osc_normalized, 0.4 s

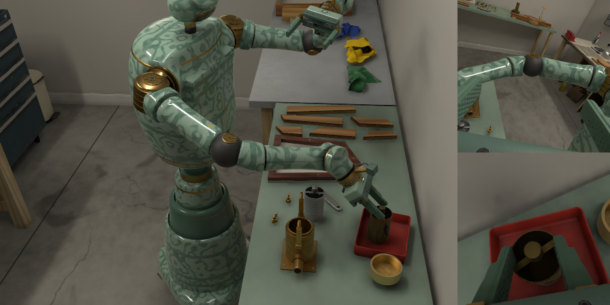R 738 -157 121, 70 9 -71, 11 -99 -2, 44. L 424 56 499, -13 -96 -23, -99 10 14, 110. Base. Camera 915 -1249 1104, -42 69 -59, 88 48 -7

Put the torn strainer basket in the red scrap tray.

[-0.014, 0.002, 0.031, 0.000, 0.000, 0.000, 0.20, 0.000, 0.000, 0.000, 0.000, 0.000, 0.000, -1.00, 0.000, 0.000, 0.000]
